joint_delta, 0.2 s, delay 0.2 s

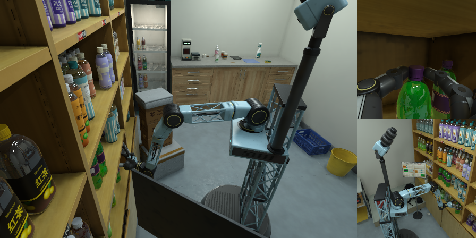R joints -21 86 -2 81 21 -88 87, 944 225 863, 98 1 20, 1 -100 0, 24, tips 0 -25 175, 30 120 161, 0 22 177, -30 121 160. Torso joints 613. Base. Camera 274 1145 1832, 19 -83 -52, -97 -24 3

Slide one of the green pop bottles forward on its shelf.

R500489501511499499499484t500524490i500488509m500463482r500487509
